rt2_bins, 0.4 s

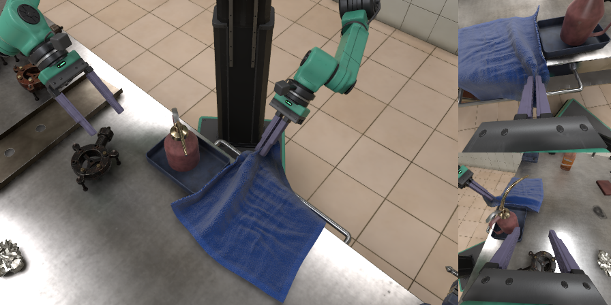R 490 -258 1045, 41 62 -67, 83 -55 0, 62. L 432 69 890, 53 -48 -70, -67 -74 0, 4. Camera 1001 34 1665, -58 -5 -81, -7 100 -1

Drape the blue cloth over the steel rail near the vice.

0 128 128 128 128 128 128 58 105 155 144 128 127 127 249
